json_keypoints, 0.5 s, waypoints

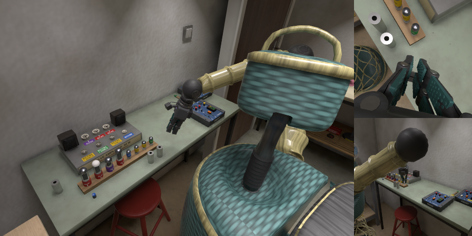R 542 -119 109, 19 27 -94, 80 -60 -1, 11. Base. Camera -89 347 741, 64 -50 -59, -59 -81 5
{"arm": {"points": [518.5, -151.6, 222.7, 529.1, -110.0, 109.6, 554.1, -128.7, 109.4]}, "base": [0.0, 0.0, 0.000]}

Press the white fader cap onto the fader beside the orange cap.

{"arm": {"points": [542.4, -321.5, 221.9, 572.4, -295.7, 108.1, 581.0, -313.8, 108.0]}, "base": [-0.1, 0.0, 0.000]}
